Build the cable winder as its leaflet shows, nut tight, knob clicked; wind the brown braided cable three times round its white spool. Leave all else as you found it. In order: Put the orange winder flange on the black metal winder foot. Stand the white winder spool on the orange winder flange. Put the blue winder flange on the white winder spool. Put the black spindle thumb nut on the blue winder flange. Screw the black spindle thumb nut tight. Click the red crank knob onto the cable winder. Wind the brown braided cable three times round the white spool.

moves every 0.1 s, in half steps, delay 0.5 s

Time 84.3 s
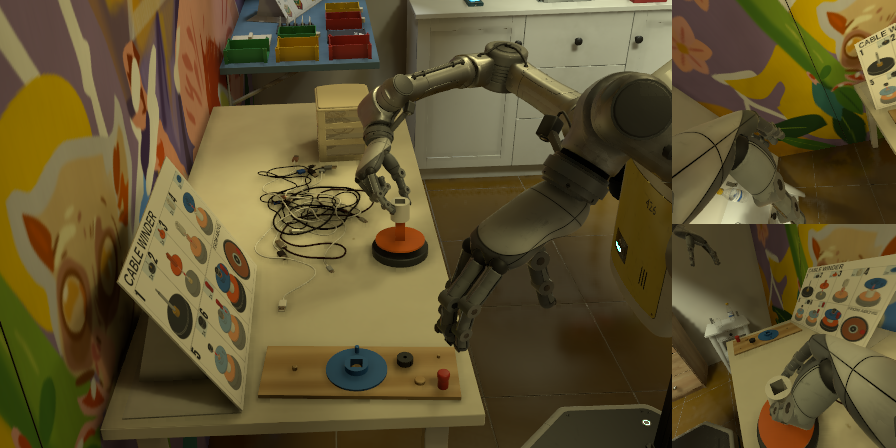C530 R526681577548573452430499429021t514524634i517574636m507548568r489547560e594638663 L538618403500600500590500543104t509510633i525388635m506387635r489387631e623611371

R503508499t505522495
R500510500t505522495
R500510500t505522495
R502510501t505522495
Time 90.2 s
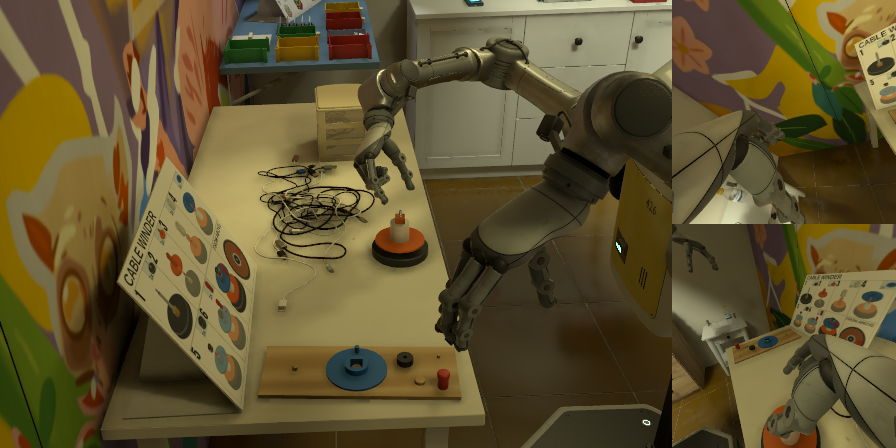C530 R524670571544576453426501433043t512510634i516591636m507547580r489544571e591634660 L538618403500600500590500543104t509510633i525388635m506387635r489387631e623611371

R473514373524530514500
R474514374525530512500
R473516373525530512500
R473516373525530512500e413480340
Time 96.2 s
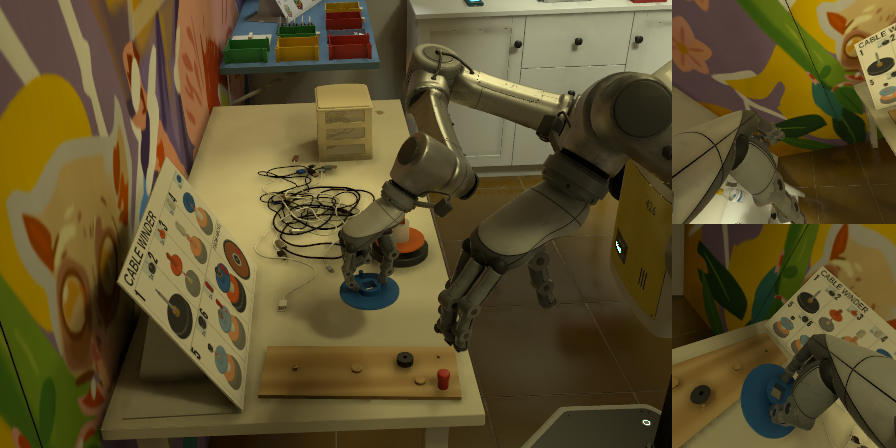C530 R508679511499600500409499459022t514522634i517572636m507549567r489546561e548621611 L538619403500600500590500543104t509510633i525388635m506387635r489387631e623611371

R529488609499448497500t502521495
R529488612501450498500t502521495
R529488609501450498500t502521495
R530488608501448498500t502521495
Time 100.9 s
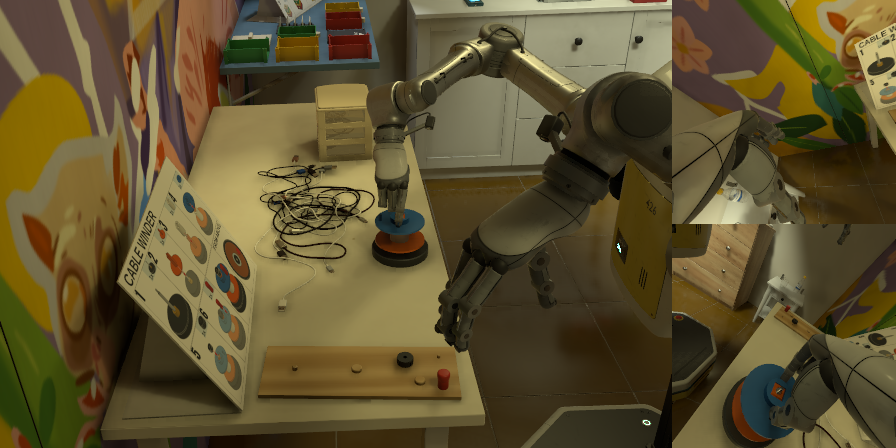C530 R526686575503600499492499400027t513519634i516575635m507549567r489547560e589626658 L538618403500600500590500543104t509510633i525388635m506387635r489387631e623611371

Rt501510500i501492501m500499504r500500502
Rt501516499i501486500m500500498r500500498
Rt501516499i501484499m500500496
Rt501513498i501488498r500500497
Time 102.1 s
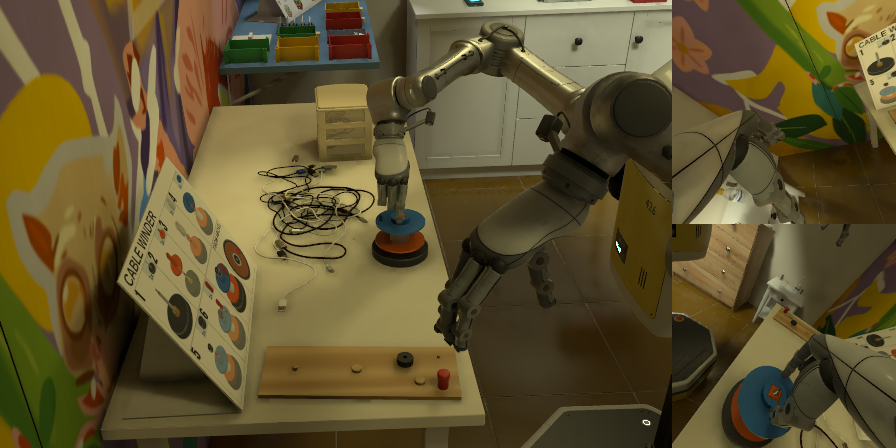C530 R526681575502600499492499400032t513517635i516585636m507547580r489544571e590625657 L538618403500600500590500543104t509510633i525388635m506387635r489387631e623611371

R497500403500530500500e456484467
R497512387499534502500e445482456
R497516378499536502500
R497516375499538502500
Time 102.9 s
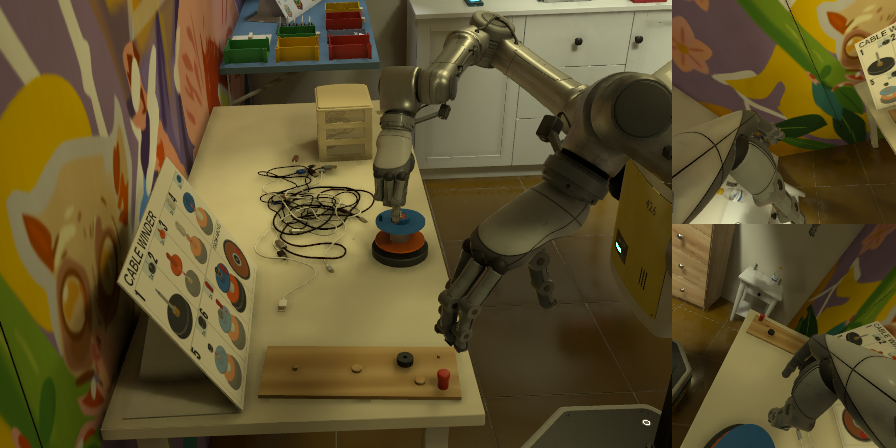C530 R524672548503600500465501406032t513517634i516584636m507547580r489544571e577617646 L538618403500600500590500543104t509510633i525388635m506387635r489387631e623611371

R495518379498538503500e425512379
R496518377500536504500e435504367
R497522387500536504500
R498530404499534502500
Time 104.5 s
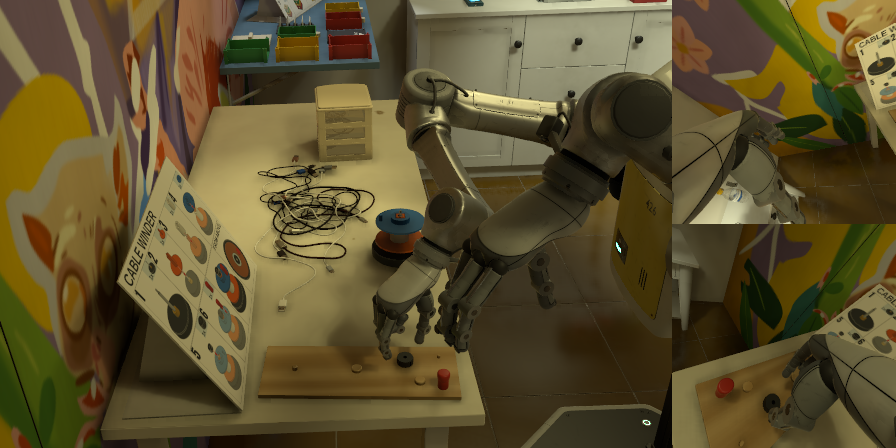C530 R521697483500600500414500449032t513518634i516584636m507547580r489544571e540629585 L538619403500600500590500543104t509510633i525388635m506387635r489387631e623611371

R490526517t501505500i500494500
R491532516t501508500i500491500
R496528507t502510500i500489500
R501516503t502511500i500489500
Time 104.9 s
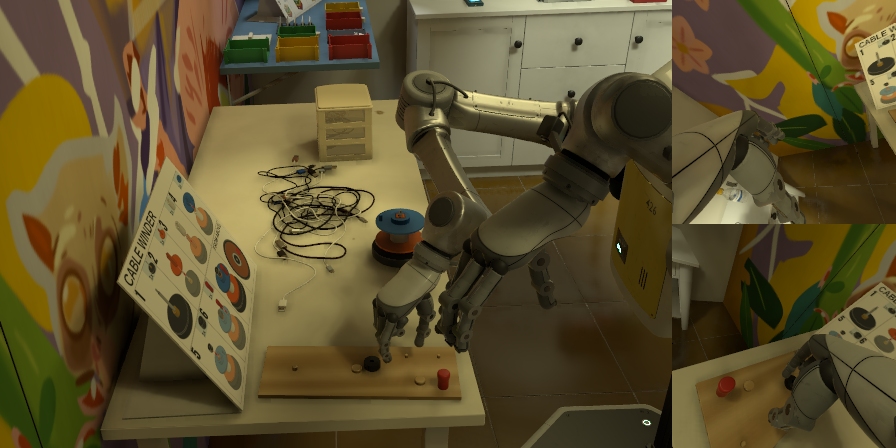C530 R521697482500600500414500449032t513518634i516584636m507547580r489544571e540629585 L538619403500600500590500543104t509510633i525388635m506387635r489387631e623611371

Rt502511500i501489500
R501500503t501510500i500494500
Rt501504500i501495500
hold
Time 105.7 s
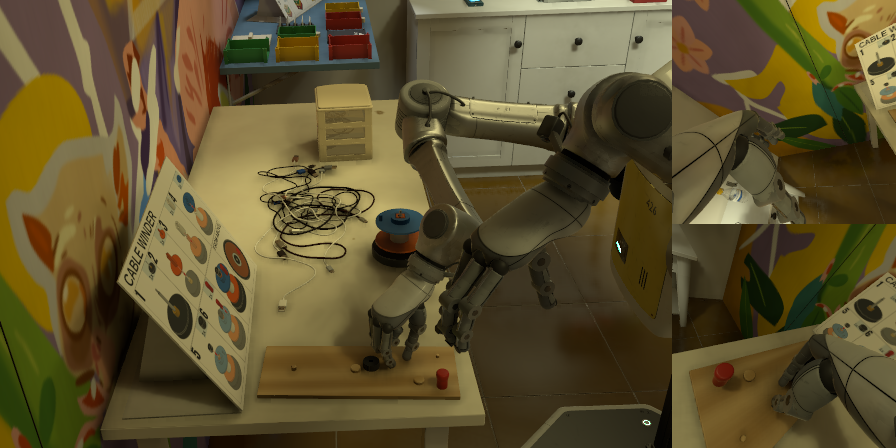C530 R519704485500600500414500449004t516536635i517566636m507547580r489544571e539635587 L538619403500600500590500543104t509510633i525388635m506387635r489387631e623611371

Ri500501500
hold
hold
hold
hold
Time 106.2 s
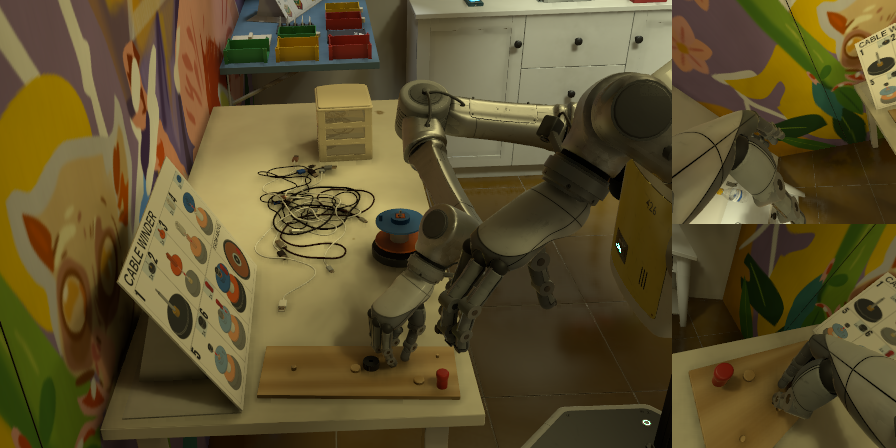C530 R519704485500600500414500449001t516537634i517563635m507547580r489543572e539635587 L538619403500600500590500543104t509510633i525388635m506387635r489387631e623611371

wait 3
R502480501t499497500i499504500
R502462501t499493500i499507500
R497458501500496500500t498490500i499510500
R491464499500488500500t498489500i499511500
R485476498500474500500t498489500i500512500e505482515
R482486499500460500500t498490500i500511500e506486517
R478490499499452502500e505492519
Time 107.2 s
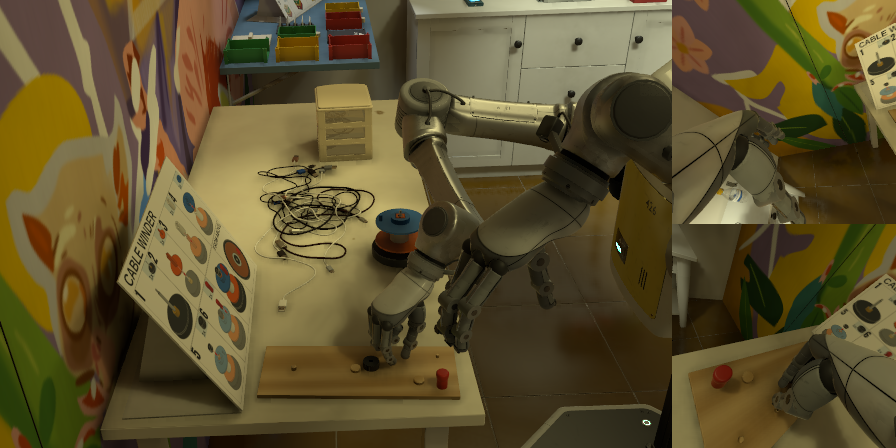C530 R519701485500600500414500449005t516535634i517566635m507547580r489543572e539632587 L538619403500600500590500543104t509510633i525388635m506387635r489387631e623611371

R476494497499450502500e504494514
R476496497500450500500
R475498499498450499500
R476498497498450499500
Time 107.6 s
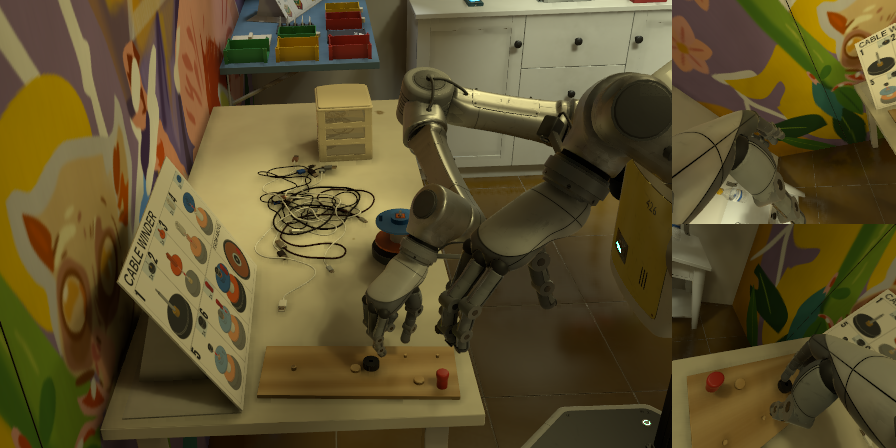C530 R517696484500600500422500437023t514523634i516579635m507547580r489543572e540629589 L538619403500600500590500543104t509510633i525388635m506387635r489387631e623611371

R478502499499454502500
R487508499499470502500
R493516500
R499512502500496500500
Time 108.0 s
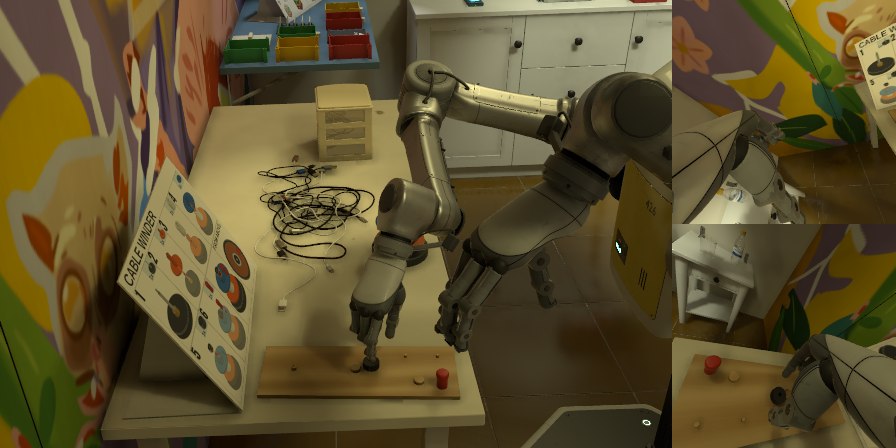C530 R511695483500600500454500411031t513518634i516584635m507547580r489543572e541626591 L538619403499600500590500543104t509510633i525388635m506387635r489387631e623611371

R502504501
hold
hold
hold
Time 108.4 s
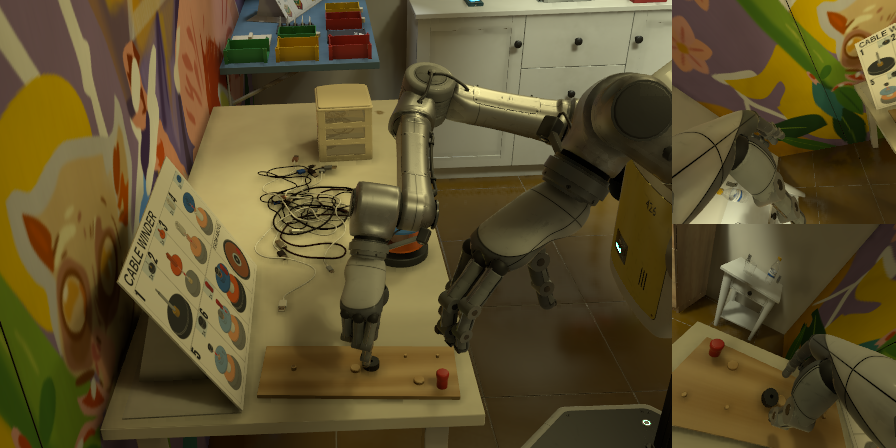C530 R507697483500600500475500403031t513518634i516584635m507547580r489543572e540628589 L538619403500600500590500543104t509510633i525388635m506387635r489387631e623611371

R502510504t501505500i500496500
R504524505t501509500i500493500
R504528505t502511500i500490500e496516495
R502524504t502511500i500489500e498510496
R501514503t502511500i501489500m500501500
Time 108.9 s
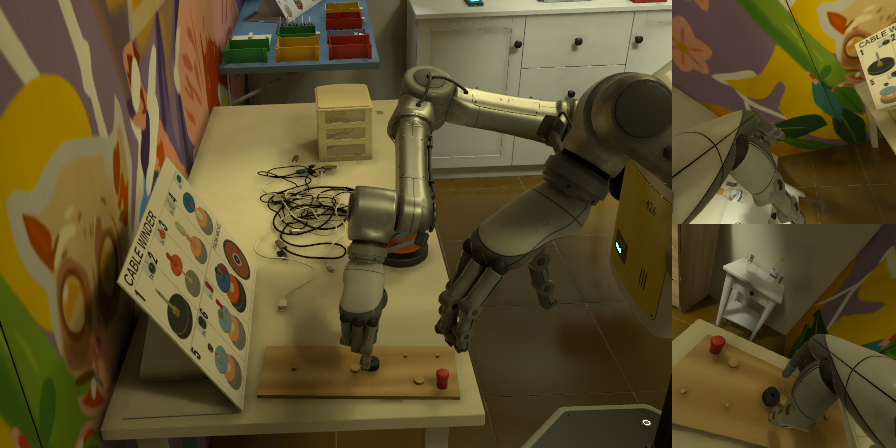C530 R507698483500600500476500403031t513518634i516584635m507547580r489543572e540628589 L538619403500600500590500543104t509510633i525388635m506387635r489387631e623611371

R502504501t500504500i500494500
Rt500503499i501495499m500500499r500500499
Rt500508497i501491497m500500497r500500497
Rt501512496i502488496m500500496
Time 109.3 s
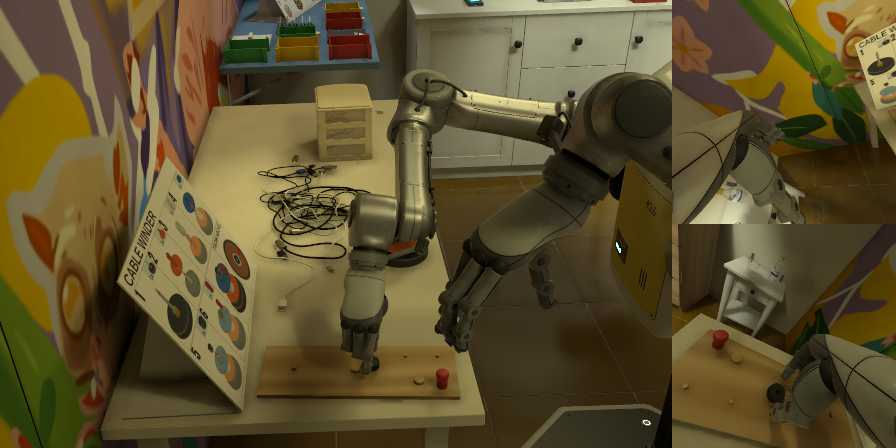C530 R507702483500600500476500403017t515527634i516576636m507546580r489543572e540631589 L538619403500600500590500543104t509510633i525388635m506387635r489387631e623611371

Rt501512496r500500497
Rt501514496i501487496m500500497r500500497
Rt501514496m500500497r500500497
Rt501514496i502487496m500500497r500500497
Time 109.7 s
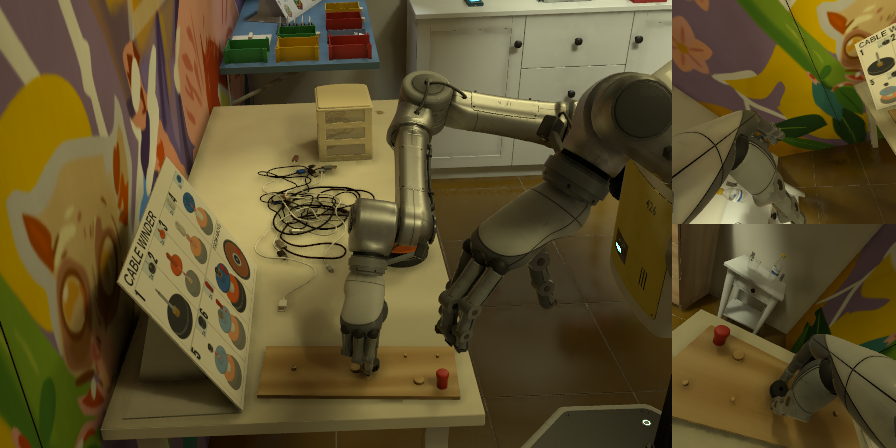C530 R507704483500600500476500403011t515531635i517570636m507547580r489544571e540631589 L538619403500600500590500543104t509510633i525388635m506387635r489387631e623611371

Rt501514496m500500497r500500497
Rt501514496m500500497r500501497
Rt501514496m500500497r500501497
Rt501514496m500500497r500501497
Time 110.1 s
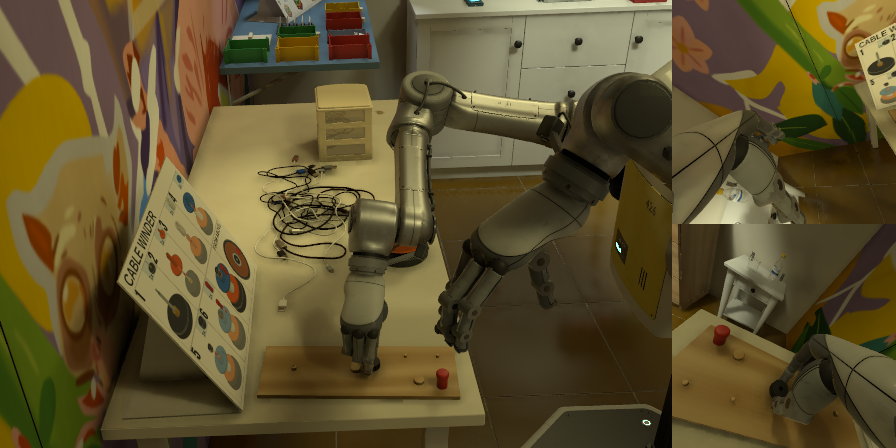C530 R507704483500600500476500403010t516532634i516569635m507547575r489544567e540631589 L538619403500600500590500543104t509510633i525388635m506387635r489387631e623611371

Rt501514496m500500497r500501498
R502494501t501514496m500501498
R502478501t501514496r500502499
R502458504t501514496
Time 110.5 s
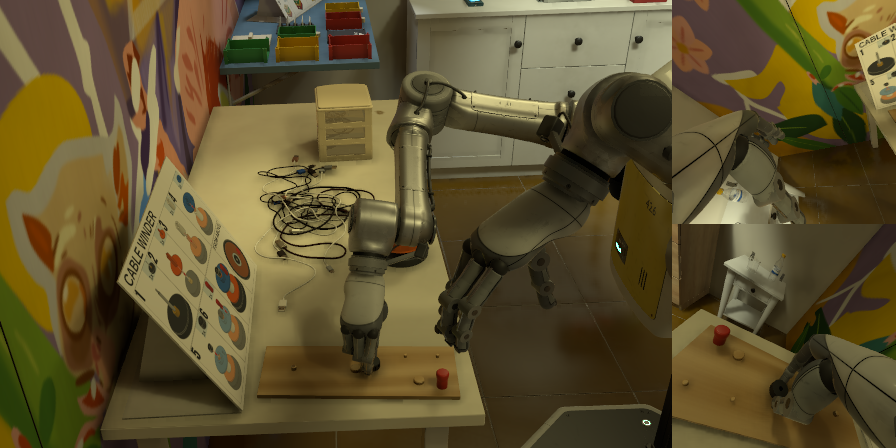C530 R507704483500600500476500403010t516532634i517569635m507547572r489544564e540631589 L538619403500600500590500543104t509510633i525388635m506387635r489387631e623611371

R502440504t501514496
R502432504t501514496i502486496
R505432507t501514496
R506440517t501514496e511468513
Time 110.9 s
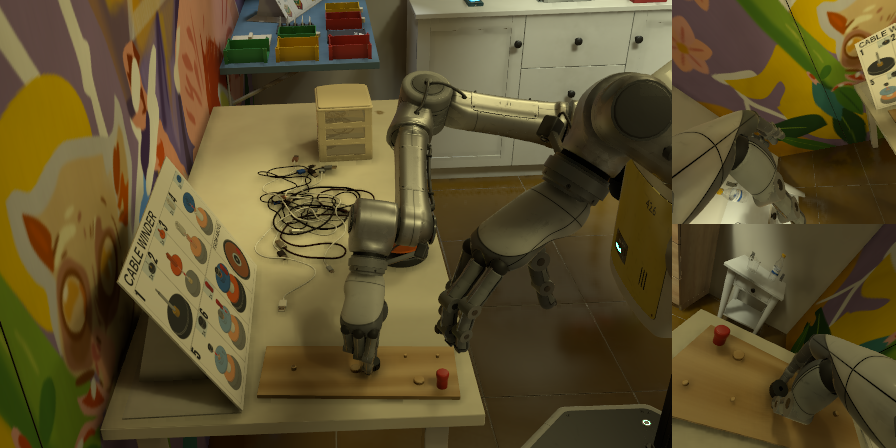C530 R507703483500600500476500403010t516532634i517569635m507548568r489545561e540630589 L538619403500600500590500543104t509510633i525388635m506387635r489387631e623611371

R509452540500492500500t501514496e513478533
R515464565500482500500t501514496e514494555
R520474593500476500500t501514496e519508578
R525482615501472498500t501514496e525516591
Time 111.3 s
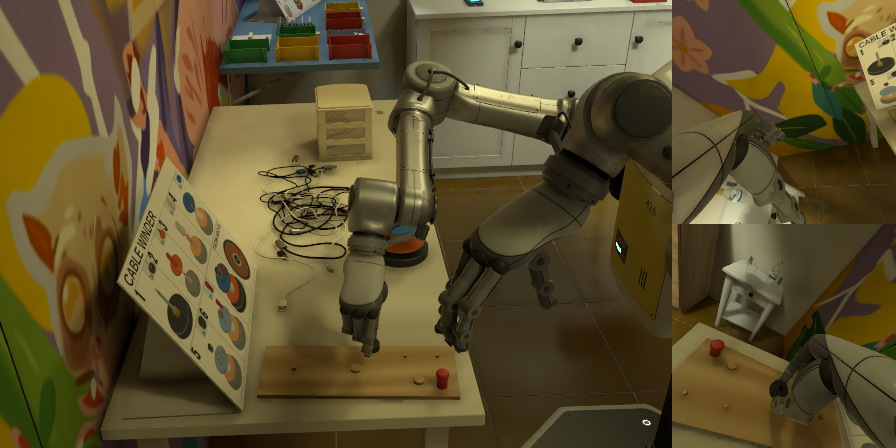C530 R507693483500600500476499403010t516532634i517569635m507548568r489547560e541625590 L538619403500600500590500543104t509510633i525388635m506387635r489387631e623611371

R527486625501470498500t501514496e533520598
R527486625501470498500t501514496e537522591
R527486625501470498500t501514496e539522583
R528486626502468497500t501514496e544520579
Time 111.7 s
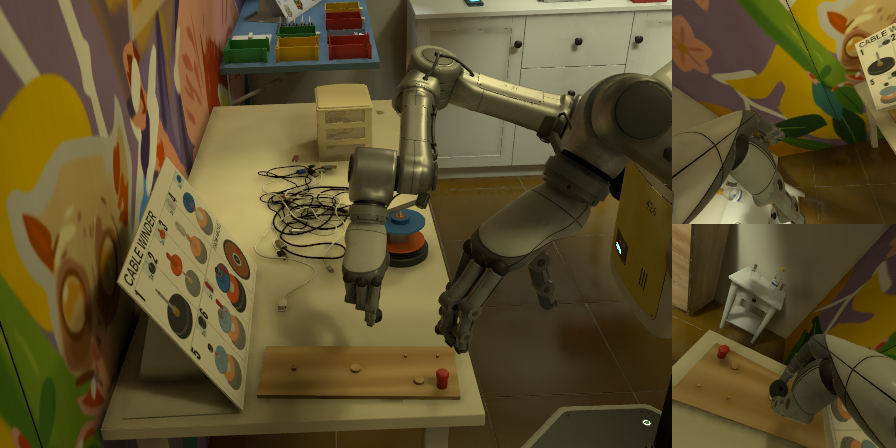C530 R509681493499600499484499401010t516532634i517569635m507548568r489547560e545620603 L538619403500600500590500543104t509510633i525388635m506387635r489387631e623611371

R527486625502468497500t501514496e545514570
R527488625502470497500t501514496e546512564
R527488625501470498500t502514496e550510562
R527486625503470499500t502514496e549508554
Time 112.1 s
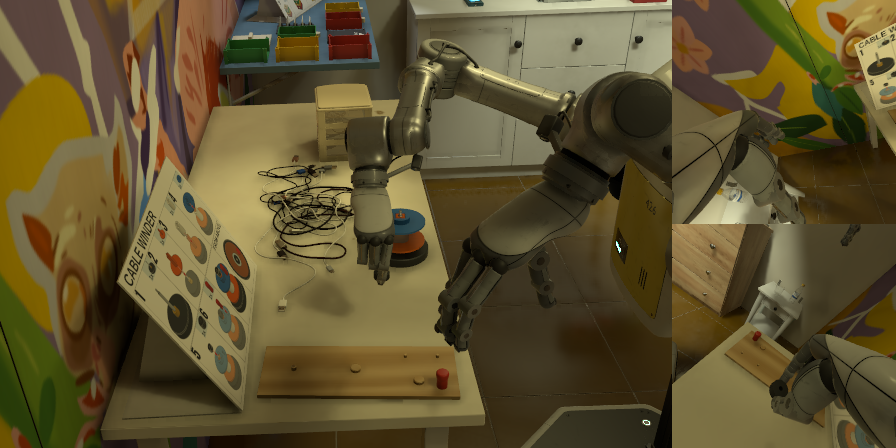C530 R514678519499600499505499400010t516532634i517569635m507548568r489547560e554624624 L538619403500600500590500543104t509510633i525388635m506387635r489387631e623611371

R525486624504470498500t502514496e547504546
R523490618502472497500t502514496e542504539
R520502593502476497500t502514496
R514514564503484499500t502514496
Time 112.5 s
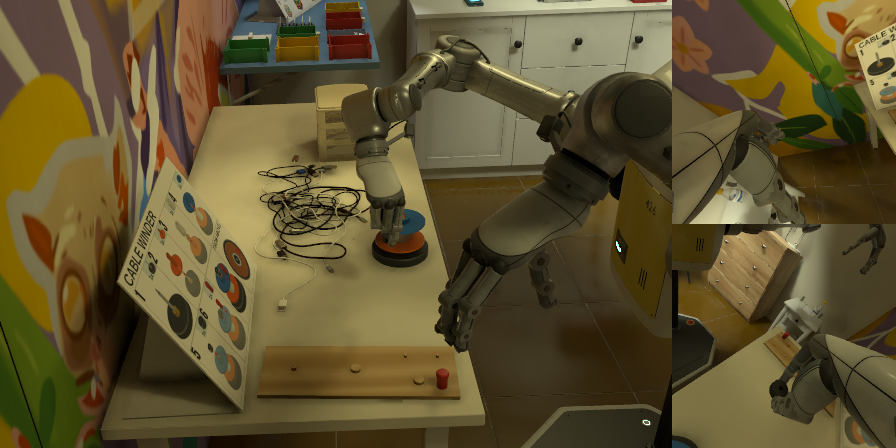C530 R520675545499600499527499404010t516532634i517569635m507548568r489547560e565626640 L538619403500600500590500543104t509510633i525388635m506387635r489387631e623611371

R509526533503492499500t502514496
R505528515t502514496
R501518505t502514496
R501506503501500498500
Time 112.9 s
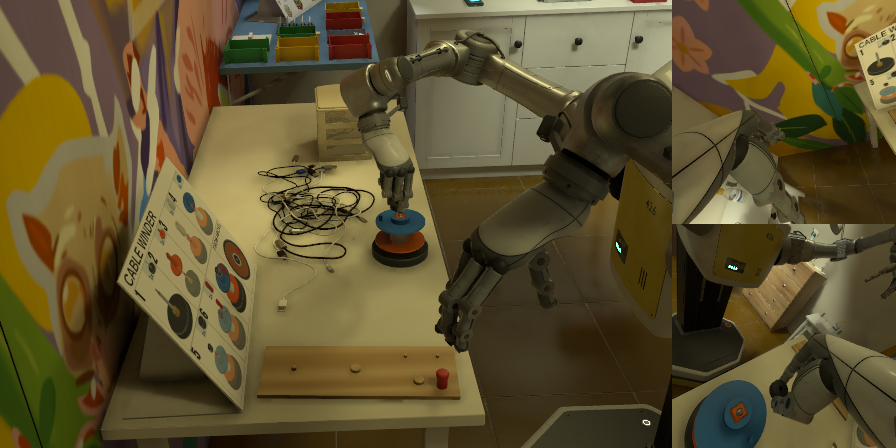C530 R525673570499600498546499411010t516533634i517569635m507548568r489547560e576627649 L538618403499600500590500543104t509510633i525388635m506387635r489387631e623611371

hold
hold
hold
hold
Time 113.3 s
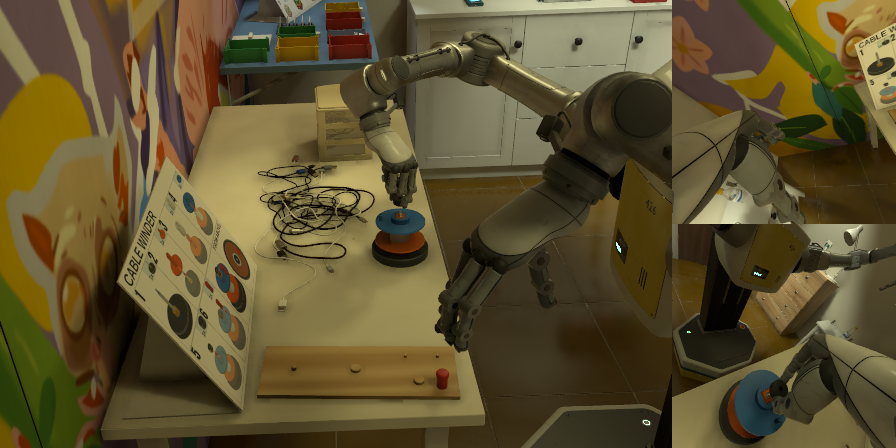C530 R526678576499600499551500414010t516533634i517569635m507548568r489547560e577629651 L538619403500600500590500543104t509510633i525388635m506387635r489387631e623611371

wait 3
R503500499501500503500
R506502497499500506500
R506504497498500508500
R503506499
R502506501
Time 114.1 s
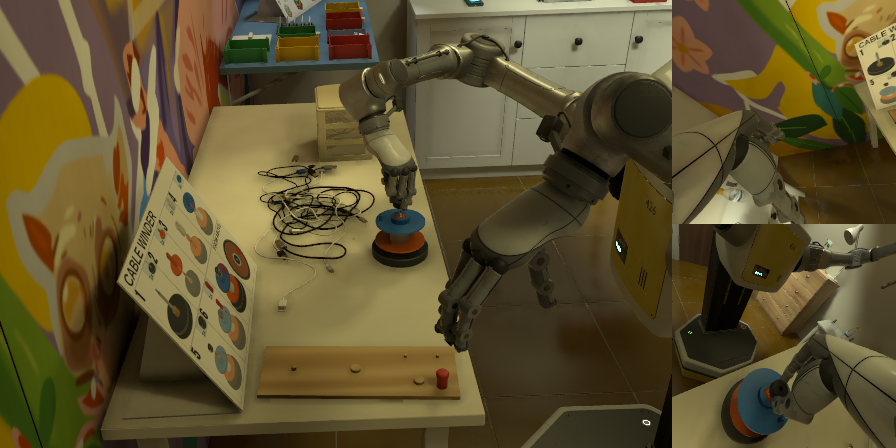C530 R526679576500600500551500414010t516533634i517569635m507548568r489547560e577630651 L538618403500600500590500543104t509510633i525388635m506387635r489387631e623611371

R502508501
R502508501
R502508501
R502506501
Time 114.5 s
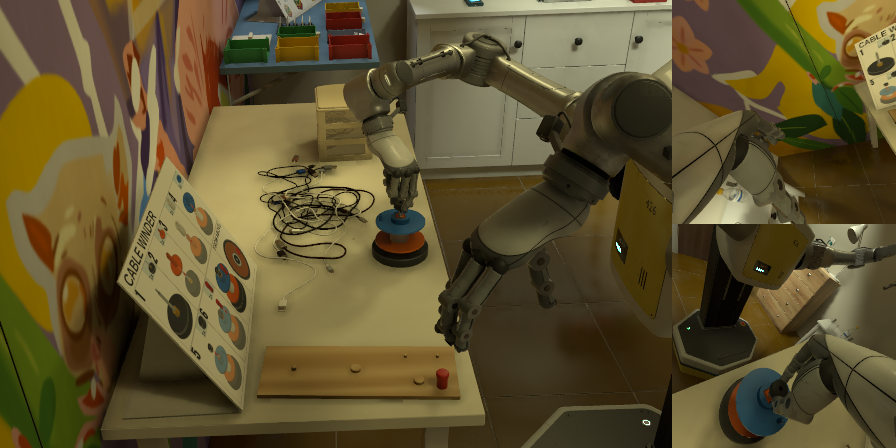C530 R527680576496600499551501414010t516533634i517569635m507548568r489547560e578630652 L538618403500600500590500543104t509510633i525388635m506387635r489387631e623611371

hold
hold
hold
R502500501500520500500
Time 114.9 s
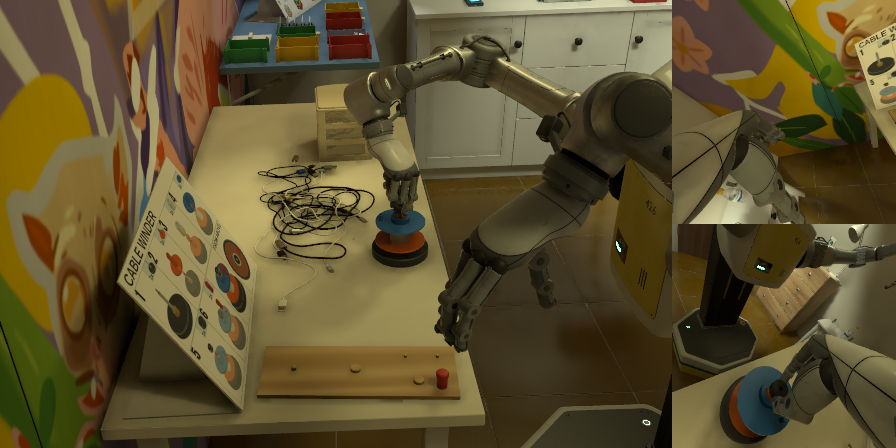C530 R526682576496600499551501414010t516533634i517569635m507548568r489547560e578631652 L538618403500600500590500543104t509510633i525388635m506387635r489387631e623611371

R502500501498544499500
R502500501497566501500e553480529
R502500501497582501500
R504498500496592500500
R503500502496594500500
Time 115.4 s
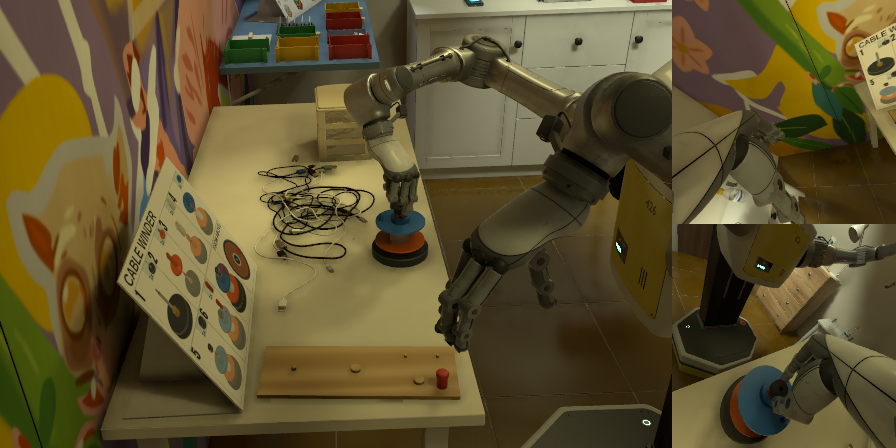C530 R526682576496600499546501411010t516533634i517569635m507548568r489547560e579630653 L538619403500600500590500543104t509510633i525388635m506387635r489387631e623611371

R502500501495594501500
R504500498495590501500
R505498496495574501500
R503498495495556501500
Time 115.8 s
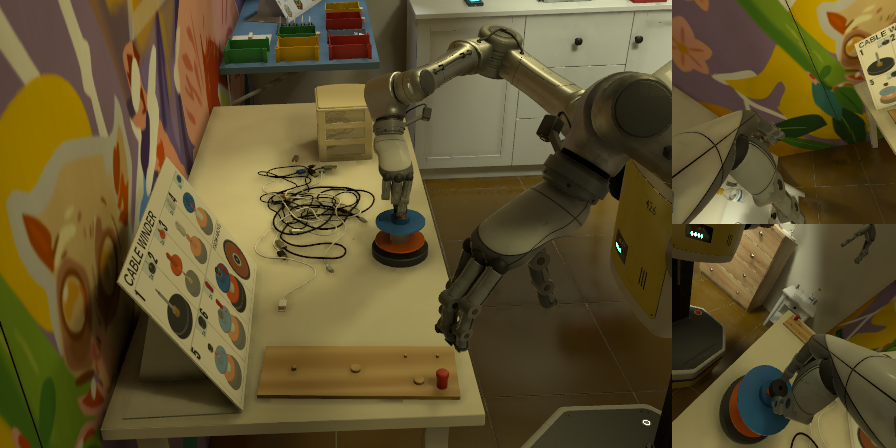C530 R526682576497600500492500400010t516532634i517568635m507548568r489547560e592626659 L538618403500600500590500543104t509510633i525388635m506387635r489387631e623611371

R503498495496532502500
hold
Ri501489497
hold
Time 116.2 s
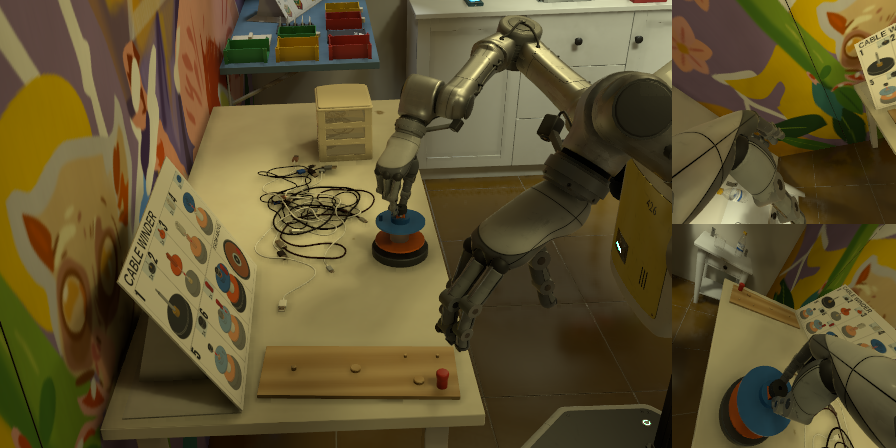C530 R526682577497600500434498425010t516532634i517568635m507548568r489547560e601624663 L538618404500600500590500543104t509510633i525388635m506387635r489387631e623611371

hold
hold
hold
R501498498500500500500
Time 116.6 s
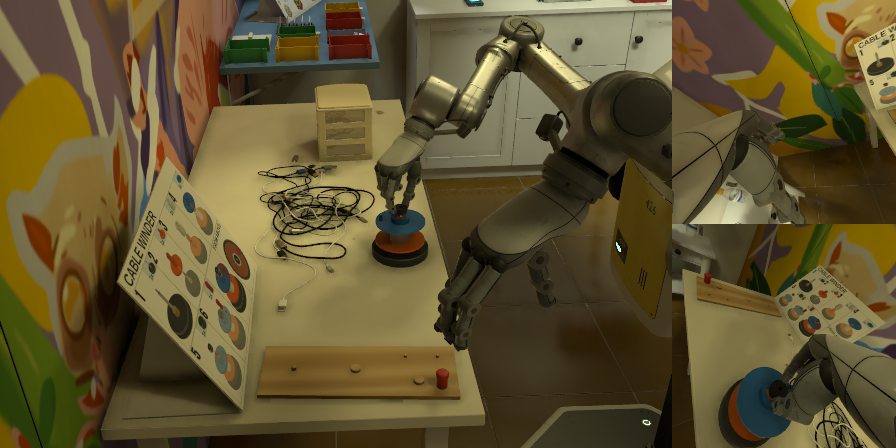C530 R526682577496600499424496435010t515531634i517567635m507548568r489547560e602625663 L538618404500600500590500543104t509510633i525388635m506387635r489387631e623611371

hold
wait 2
R503498499
hold
R501498498
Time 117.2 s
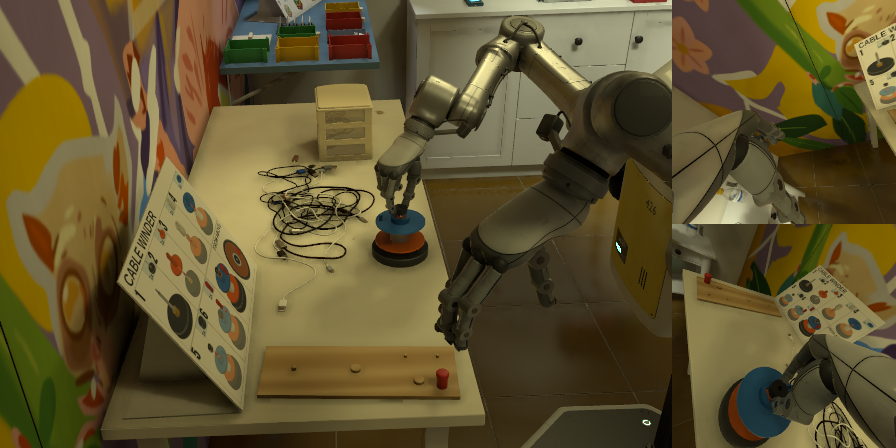C530 R526682577497600499424497435010t515532634i517567635m507548568r489547560e602625663 L538618404500600500590500543104t509510633i525388635m506387635r489387631e623611371

hold
R503498499
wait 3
Rt502512497i502491497
Rt501505499i501496499
Rt500499500i500501500
hold
Rt500499500
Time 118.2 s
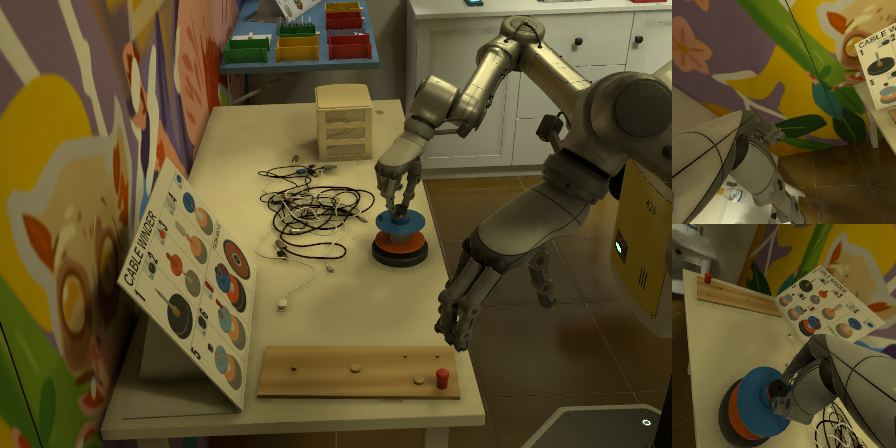C530 R526682577496600499424496435012t515531634i517569635m507548568r489547560e603625663 L538618403500600500590500543104t509510633i525388635m506387635r489387631e623611371

Ri500501500
Rt500498500i500503500
Rt499495500i500507500m500500502r500499503
Rt499493500i500506500m500499505r500498506
Rt500496500m499500506r500497507
Rt500499500m499500507r500498507
R511498504497500498500t500501500m499500506r500499505
R519498507494498499500m500500502
R511500516494488499500m500500502r500500502
